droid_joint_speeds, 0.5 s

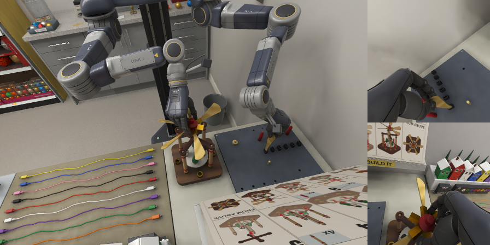R joints 8 84 -85 96 45 -97 120, 502 42 245, 13 28 -95, 86 -51 -3, 33, tips 15 14 124, 15 80 125, 6 44 75, -10 41 66, -21 39 60. L joints 39 89 -110 74 65 -93 130, 538 346 131, 0 0 -100, 1 -100 0, 0, tips 15 -40 124, 24 -53 125, 7 -53 125, -9 -41 57, -21 -41 52. Torso joints 618. Base. Camera 883 -16 708, -65 5 -76, 19 98 -9

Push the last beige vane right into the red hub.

[0.28, 0.05, -0.01, 0.12, 0.14, 0.51, -0.70, 0.65, 0.001, -0.003, 0.000, 0.000, 0.000, 0.000, 0.000, 0.000, 0.000, 0.000, 0.000, 0.000, 0.000, 0.000, 0.000, 0.24, 0.33, 0.22, 0.47, 0.21, -0.27, 0.04, 1.00, 0.000, 0.000, 0.000, 0.000, 0.000, 0.000, 0.000, 0.000, 0.000, -0.001, -0.005, -0.002, 0.000, -0.002, -0.003, -0.012, 0.000, 0.000, 0.000]
